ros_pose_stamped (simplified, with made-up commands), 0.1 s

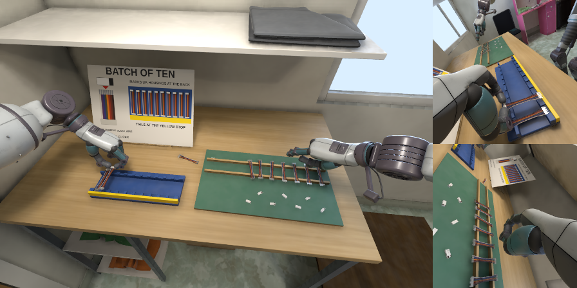R 643 -324 92, 41 -10 -91, 57 80 18, 0, tips 44 96 117, 40 136 149, 7 50 80. L 658 356 48, -17 -5 -98, 6 100 -6, 3, tips 24 -40 134, 27 -72 136, 9 -55 78. Base. Head 0 46. Camera 203 0 631, 70 0 -72, 0 -100 0
right_pose: {position: {x: 0.6433, y: -0.3236, z: 0.0924}, orientation: {x: 0.315, y: 0.924, z: 0.021, w: 0.216}}
right_gripper: {position: 0.0000}
right_thumb: {thumb_x: 0.0440, thumb_y: 0.0958, thumb_z: 0.1171}
right_index: {index_x: 0.0399, index_y: 0.1361, index_z: 0.1494}
right_middle: {middle_x: 0.0073, middle_y: 0.0496, middle_z: 0.0802}
left_pose: {position: {x: 0.6579, y: 0.3562, z: 0.0481}, orientation: {x: -0.031, y: -0.996, z: 0.028, w: 0.083}}
left_gripper: {position: 0.0031}
left_thumb: {thumb_x: 0.0243, thumb_y: -0.0404, thumb_z: 0.1336}
left_index: {index_x: 0.0268, index_y: -0.0723, index_z: 0.1359}
left_middle: {middle_x: 0.0088, middle_y: -0.0555, middle_z: 0.0785}
base: {forward: 0.0000, left: 0.0000, turn_left: 0.000}
head: {pan: -0.001, tilt: 0.798}

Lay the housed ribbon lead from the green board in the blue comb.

right_pose: {position: {x: 0.6431, y: -0.3234, z: 0.0925}, orientation: {x: 0.315, y: 0.924, z: 0.021, w: 0.216}}
right_thumb: {thumb_x: 0.0440, thumb_y: 0.0960, thumb_z: 0.1170}
right_middle: {middle_x: 0.0073, middle_y: 0.0496, middle_z: 0.0801}
left_pose: {position: {x: 0.6582, y: 0.3557, z: 0.0472}, orientation: {x: -0.029, y: -0.996, z: 0.025, w: 0.083}}
left_gripper: {position: 0.0004}
left_thumb: {thumb_x: 0.0250, thumb_y: -0.0463, thumb_z: 0.1313}
left_index: {index_x: 0.0278, index_y: -0.0666, index_z: 0.1333}
left_middle: {middle_x: 0.0088, middle_y: -0.0555, middle_z: 0.0784}
base: {forward: 0.0000, left: 0.0002, turn_left: 0.000}
